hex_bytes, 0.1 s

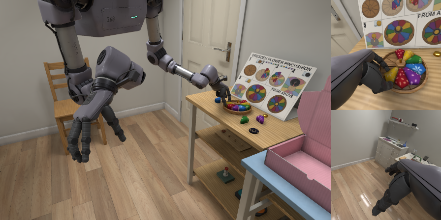R -154 312 424, 21 93 -29, -61 -10 -79, 96, tips 15 -12 123, 26 105 124, 5 106 125, -16 106 122, -40 102 103. L 348 526 1130, 26 92 -28, -58 -8 -81, 17, tips 15 -24 124, 22 -67 126, 5 -45 63, -12 -42 56, -28 -40 51. Base. Camera 566, -1 45 89, 100 1 0

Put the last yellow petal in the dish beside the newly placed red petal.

800800800800800800000800800800800800800800800800800800800800800800800800800800800800C997FF8238028027DE802800800800800800800800800800800800800
